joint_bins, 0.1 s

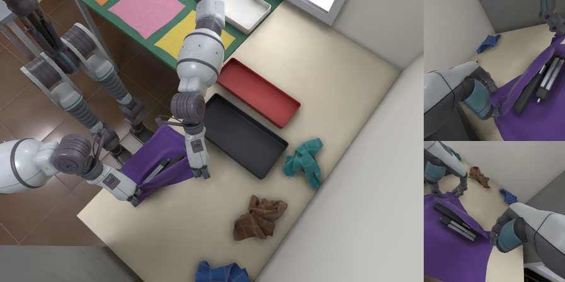R joints 8 43 -31 130 10 -77 48, 465 -196 80, 0 0 -100, 100 0 0, 0, tips 22 54 150, 30 66 153, 6 67 153. L joints 44 39 -70 108 25 -56 39, 565 22 28, 1 -1 -100, -85 52 -1, 40, tips 21 -28 153, 30 -89 154, 6 -88 154. Torso joints 569. Base. Camera 784 -165 1047, -21 27 -94, 78 63 0

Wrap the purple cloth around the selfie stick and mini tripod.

128 128 128 128 128 128 128 0 128 128 128 128 128 128 128 128 128 127 128 128 127 127 129 128 87 128 128 128 128 128 128 128 128 128 128 128 128 128
